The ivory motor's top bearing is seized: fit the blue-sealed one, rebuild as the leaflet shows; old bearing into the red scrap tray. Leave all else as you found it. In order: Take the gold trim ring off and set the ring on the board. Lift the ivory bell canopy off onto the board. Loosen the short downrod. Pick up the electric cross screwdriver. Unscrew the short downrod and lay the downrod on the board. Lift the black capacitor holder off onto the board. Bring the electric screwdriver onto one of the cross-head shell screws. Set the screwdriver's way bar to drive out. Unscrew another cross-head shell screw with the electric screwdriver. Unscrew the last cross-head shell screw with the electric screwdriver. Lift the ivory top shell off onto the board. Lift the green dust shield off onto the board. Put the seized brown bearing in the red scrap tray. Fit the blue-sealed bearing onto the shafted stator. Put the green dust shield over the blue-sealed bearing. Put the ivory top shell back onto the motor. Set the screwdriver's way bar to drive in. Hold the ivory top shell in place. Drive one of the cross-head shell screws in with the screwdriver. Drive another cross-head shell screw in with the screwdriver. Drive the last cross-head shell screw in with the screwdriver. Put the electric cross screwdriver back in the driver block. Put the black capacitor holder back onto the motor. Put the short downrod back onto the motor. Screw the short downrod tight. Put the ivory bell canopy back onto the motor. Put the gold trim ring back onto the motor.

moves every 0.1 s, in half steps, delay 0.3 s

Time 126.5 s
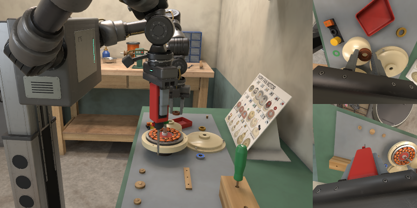C518 R501563426501600500453500588042e471476374 L523607538500600500599500483033e515508589

L514526551500488500500
L510514529502494499500
hold
hold
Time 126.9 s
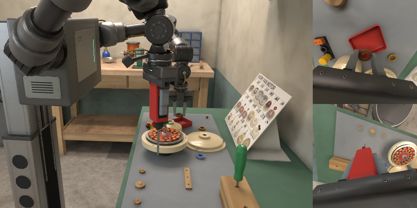C518 R501563426501600500453500588042e471476374 L528616555500600499600500496033e510514603

hold
hold
L501512502
L501526502
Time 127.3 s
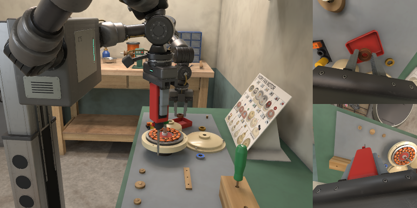C518 R501563425501600500453500588042e471476374 L529617558500600500600500498033e509515605

L501534502
L501534502
L501530502
L498526501
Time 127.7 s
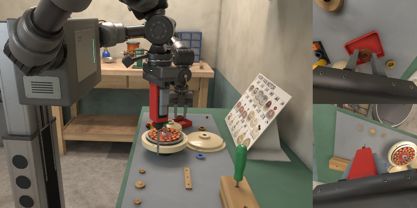C518 R501563426501600500453500588042e471476374 L529621558500600500600500498033e510518605

L498522501
L500518500
L500510500
hold
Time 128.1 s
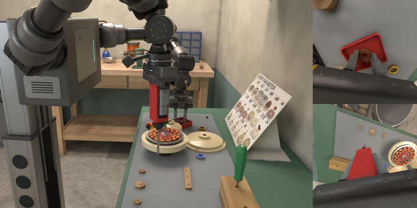C518 R501563426501600500453500588042e471476374 L529627558500600500600500498033e510522604

hold
L500500500498498501510
L500500500498498501509
L500500500500500500500
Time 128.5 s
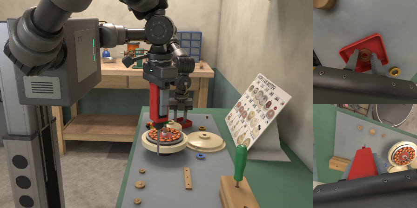C518 R501563425501600500453500588042e471476374 L530628558500600500600500498033e510524604

hold
L499494498
L500482500
L500460500e496468506
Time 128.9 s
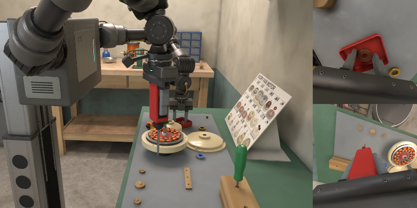C518 R501563426501600500453500588042e471476374 L530628558500600500600500498042e510524604

L498436501e493452508
L500420496e492440506
L501418484500502500500
L506432463500506500500
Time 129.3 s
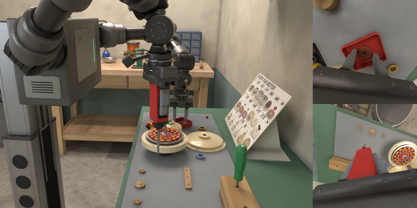C518 R501563426500600500453500588042e471476374 L530623558500600500600500498042e510521605

L509464442501508502500
L514488421501510502503
L516500407500512500500
L516504398500514500500e531500402
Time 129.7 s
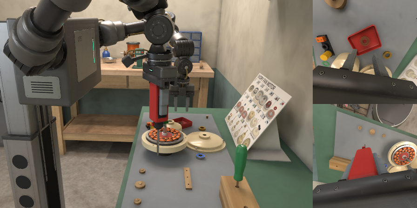C518 R501563426501600500453501588042e471476374 L530608553501600500600499496042e509510604

L516504394500516500500
L518502393500516500500
L518502393500514500500
L517504395499514498500
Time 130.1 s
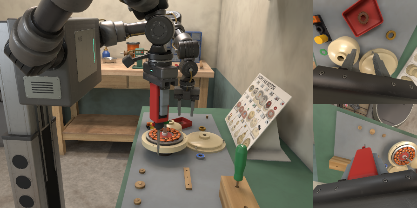C518 R501563426501600500453500588042e471476374 L534608534500600500599500487045e515510587

L517504395499514498503
L517504395499514498500e497506392
L519502394500514500500
L518506397499514498500
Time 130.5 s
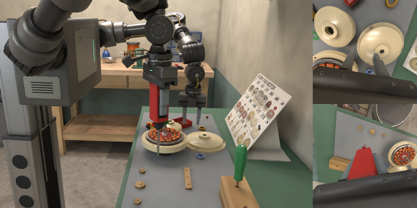C518 R501563425501600500453500588042e471476374 L537609512500600500597500476045e519511566

L516510398499514498500
L513526419499512498500
L509548446500508500503
L505556475
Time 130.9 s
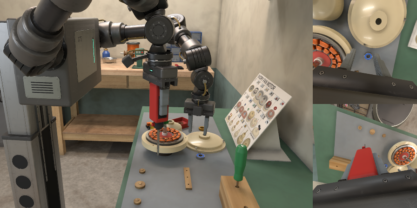C518 R501563425501600500453500588042e471476374 L541610490500600500594500467048e517514543

L503546492499502498500
L502526499
L499512503
hold
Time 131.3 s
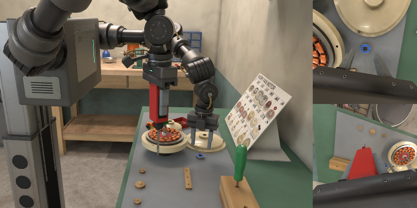C518 R501563425501600500453500588042e471476374 L543619480500600501593501462051e514522528

hold
hold
L500506500
L500516500
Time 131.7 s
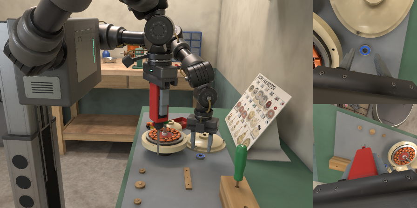C518 R501563425501600500453500588042e471476374 L543621480500600500592500462051e514524528

L499528498
L500534500
L500530500
L500522500
hold
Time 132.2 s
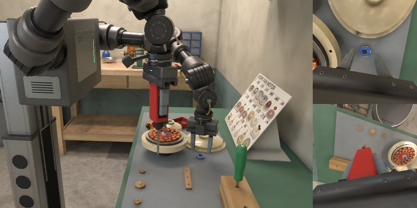C518 R501563425501600500453500588042e471476374 L543625480500600500592500462051e513528526

hold
L500500500
L500500500500500500473
hold
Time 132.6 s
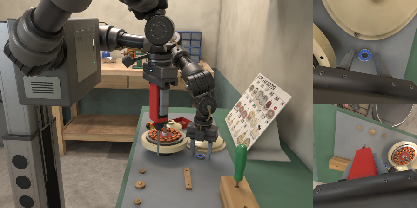C518 R501563425501600500453500588042e471476374 L543629480500600500592500462051e513531526

hold
hold
hold
hold
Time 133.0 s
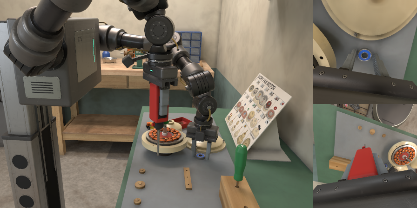C518 R501563425501600500453500588042e471476374 L543629480500600500592500462035e513531526

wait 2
L498488501
L498474501
L501450502
L498430501
L493412504
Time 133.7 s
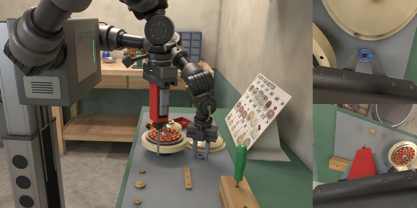C518 R501563425501600500453500588042e471476374 L543628480500600500592500462033e513529526

L480406505500502500500
L457414513501506502500
L436426519501510502500
L425436524499510503500
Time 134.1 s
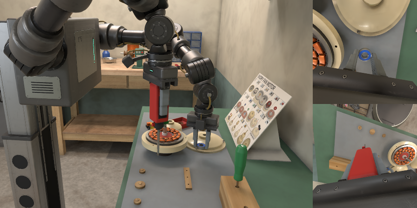C518 R501563425500600500453500588042e471476374 L542616480501600500592499462033e514521529

L420438524499510503500e501444547
L417438526501512502500e494434537
L417440526501512502500e490436530
L422444523501512502500
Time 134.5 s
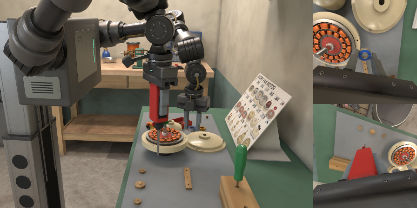C518 R501563425501600500453500588042e471476374 L531600483501600500590499457033e516508538

L434454520501510502500
L454468514
L471480510501504502500
L484490504
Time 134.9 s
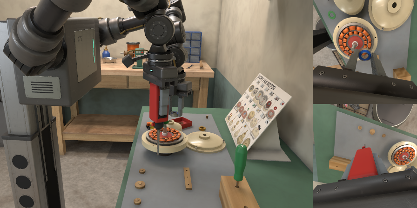C518 R501563425501600500453500588042e471476374 L515588488501600500586499450033e514496546

L494496501
hold
hold
L498512501
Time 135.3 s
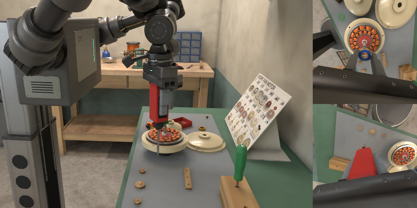C518 R501563426501600500453500588042e471476374 L508583490500600500585500447033e513492548

L498524501
L500540500
L500550500
L500546500
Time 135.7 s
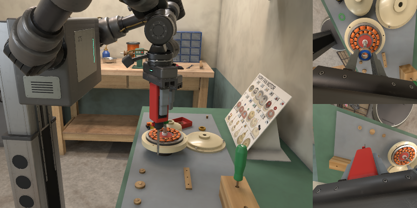C518 R501563426501600500453500588042e471476374 L508584490500600500585500447033e513493547

L498532501
L500524500
L498524501
L500534500
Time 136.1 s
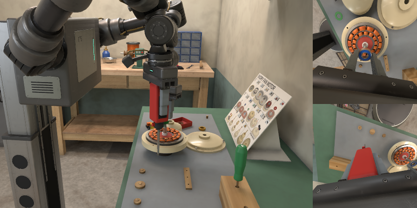C518 R501563425501600500453500588042e471476374 L508593490500600500584500446033e515499546

L500546500
L500548500e504530491
L498542501
L498530501
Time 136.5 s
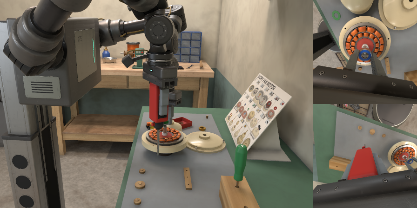C518 R501563425501600500453500588042e471476374 L508600490500600500585500447033e516504545

L498520501
L500510500
hold
hold
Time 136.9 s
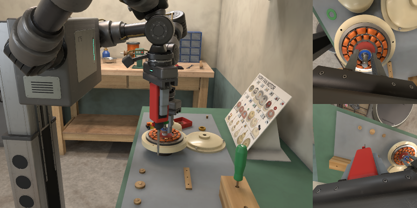C518 R501563425501600500453500588042e471476374 L508608490500600500584500446033e517510544

hold
L500504500500500500512
hold
hold
hold
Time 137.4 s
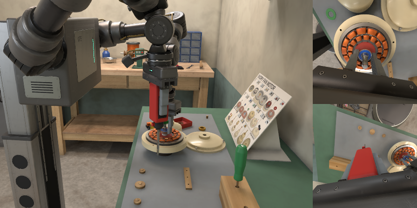C518 R501563426501600500453500588042e471476374 L508608490500600500584500446033e517511544

L498492501
L498480501
L500456500
L500428500
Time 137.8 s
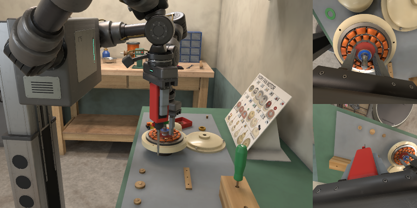C518 R501563425501600500453500588042e471476374 L508608490500600500584500446045e517511543

L495418507
L488426520500504500500
L477456539500510500500e494458537
L468490561500516500500
